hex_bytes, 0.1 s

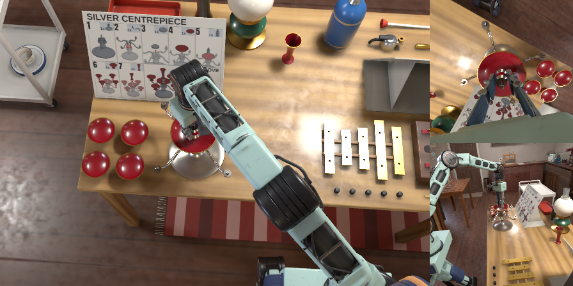R -50 1170 477, 1 100 -2, -79 -1 -61, 29. Base. Camera 1381, 0 94 35, 100 -1 0

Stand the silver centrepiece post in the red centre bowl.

800800800800800800BB4800800800
